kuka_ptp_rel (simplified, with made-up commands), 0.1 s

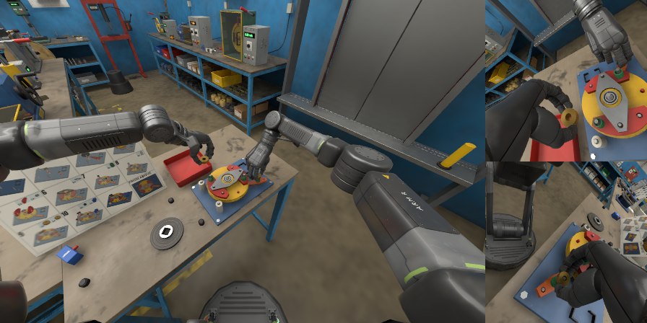R joints 77 12 -83 45 114 -94 -105, 506 -64 66, -1 1 -100, -73 68 1, 19, tips 17 30 124, 23 64 125, 6 64 124, -10 41 62, -21 40 56. L joints 101 48 -105 106 77 -48 31, 501 144 165, 0 0 -100, -83 56 0, 27, tips 15 -26 124, 24 -69 125, 6 -67 125, -10 -43 56, -22 -42 51. Torso joints 385. Base. Head 0 45. Camera 76 3 579, 70 0 -71, 0 -100 0

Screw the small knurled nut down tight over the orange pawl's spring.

R: PTP_REL {A1 -0.73, A2 4.91, A3 -0.13, A4 8.31, A5 -1.50, A6 9.10, A7 12.63}
R: GRIP(4.0)
R: SET_thumb({thumb_x -0.9, thumb_y 1.3, thumb_z 0.2})
R: SET_ring({ring_x 0.0, ring_y -0.3, ring_z -1.0})
R: SET_little({little_x -1.0, little_y 0.5, little_z -1.4})
L: PTP_REL {A1 -0.03, A2 0.03, A3 -0.01, A4 -0.05, A5 0.06, A6 0.05, A7 -0.10}
L: GRIP(11.8)
